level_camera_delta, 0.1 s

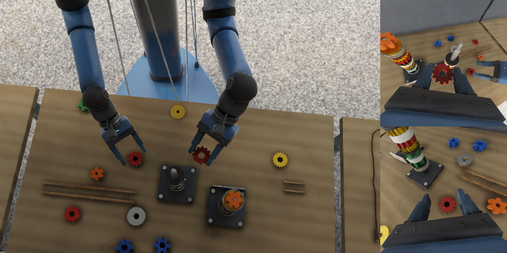R -199 1149 264, 42 67 -62, -83 0 -56, 66. L 22 979 225, -44 67 -60, -81 0 59, 50. Base. Camera 1220, -1 95 30, 100 1 0

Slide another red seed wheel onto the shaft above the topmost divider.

R500508500500500501500 L469467483500500500490 B500500500
